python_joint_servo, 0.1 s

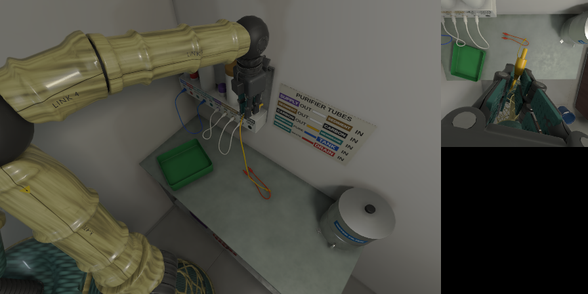R joints 168 -11 -50 106 17 -72 8, 499 -535 675, 3 -4 -100, -88 -48 0, 13. Torso joints 791. Base. Camera 18 -454 1174, 57 3 -82, -5 -100 -7
arm.servo_j([2.928, -0.188, -0.872, 1.849, 0.289, -1.257, 0.141])
arm.gripper.move(0.013)
torso.move(0.791)
base.move(0.000, 0.000, 0.000)

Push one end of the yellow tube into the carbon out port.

arm.servo_j([2.945, -0.188, -0.865, 1.817, 0.274, -1.298, 0.125])
arm.gripper.move(0.007)
